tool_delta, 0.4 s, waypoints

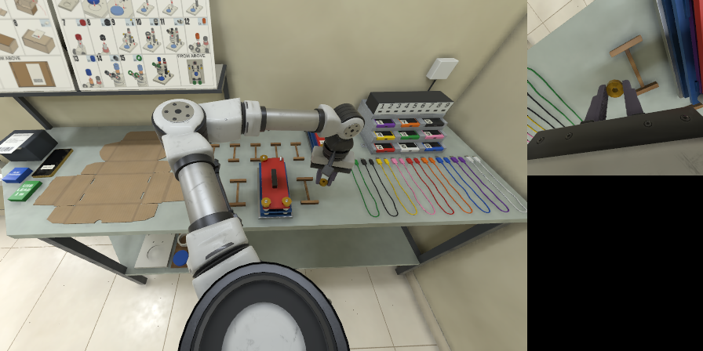R 194 498 396, 0 100 0, -97 0 22, 25. Base. Head 0 50. Camera 568, 0 77 64, 100 0 0

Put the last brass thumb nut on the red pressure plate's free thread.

R469576473500499409492 E501500
